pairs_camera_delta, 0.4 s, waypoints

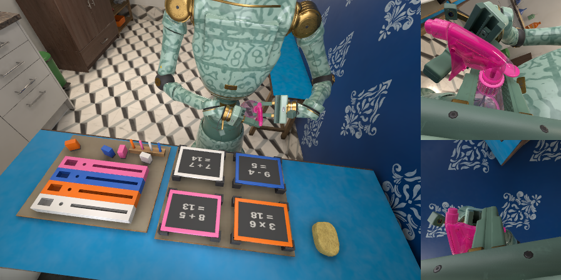R 200 -66 811, 94 33 1, -9 25 96, 0. L 193 -129 809, -95 -5 29, 1 -99 -13, 31. Base. Camera 724, 7 -61 -79

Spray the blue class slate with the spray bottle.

R: position x=-28 y=+24 z=-9 rotation rx=-0.6 ry=-0.6 rz=-0.7 | L: position x=+2 y=+7 z=-3 rotation rx=-0.6 ry=-0.6 rz=-1.4 grip=-10 | base forward=+0 left=+0 turn_left=+0.0
